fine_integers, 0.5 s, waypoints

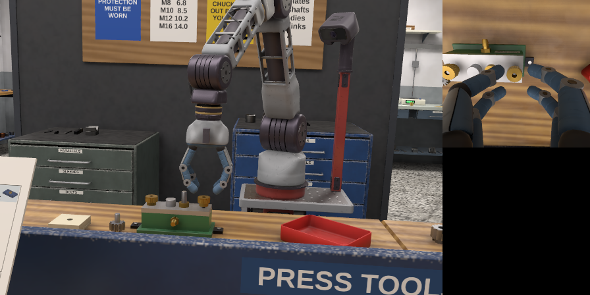R 770 -192 109, 1 -1 -100, -5 100 -1, 32, tips 18 -24 147, 18 24 146, -18 24 146, -18 -24 146. Camera 1750 -81 363, -98 -8 -17, -9 100 3
76988,-19238,10872,-715,31350,-110,3182,1826,-2363,14661,1842,2420,14646,-1842,2439,14644,-1842,-2426,14649

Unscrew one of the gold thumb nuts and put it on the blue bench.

77000,-18935,11058,15925,26999,-47,3170,1813,-2393,14636,1842,2449,14678,-1842,2435,14662,-1842,-2452,14670
